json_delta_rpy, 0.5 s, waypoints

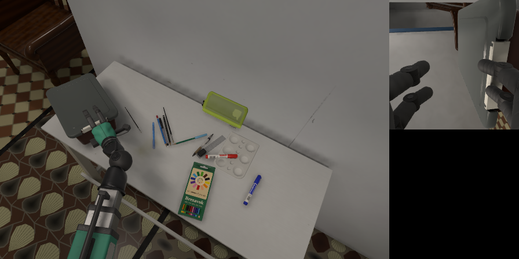R 168 740 193, -34 92 -19, 7 -18 -98, 55, tips 18 -36 146, 18 36 146, -18 48 147, -18 -36 147. Camera 362 119 1025, 17 50 -85, 97 -24 5

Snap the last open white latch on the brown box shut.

{"arm": {"position": {"x": 0.1, "y": -1.4, "z": 10.0}, "rotation": {"roll": -0.1, "pitch": 0.2, "yaw": 0.0}, "thumb": {"thumb_x": 0.0, "thumb_y": 0.3, "thumb_z": 0.0}, "index": {"index_x": 0.0, "index_y": -0.3, "index_z": 0.0}, "middle": {"middle_x": 0.0, "middle_y": -12.5, "middle_z": -0.3}, "ring": {"ring_x": 0.0, "ring_y": 0.4, "ring_z": 0.1}}}
